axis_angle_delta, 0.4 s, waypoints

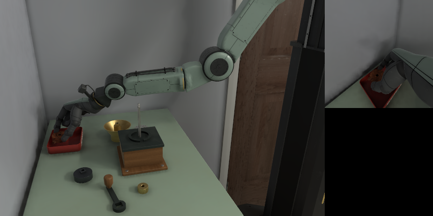R 800 -174 47, 56 27 -78, 43 -90 0, 30, tips 20 23 149, 20 89 150, 8 54 75, -13 51 67. Camera 704 761 504, -26 -89 -38, -96 28 0

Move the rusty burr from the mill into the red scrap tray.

position: -0.1 -0.1 -1.9; rotation: 0.01 0.01 1.00 0.5; gripper: 2.7; thumb: 0.0 -0.1 0.0; index: 0.0 0.1 0.0; middle: 0.0 0.0 0.1; ring: 0.0 -0.1 0.1
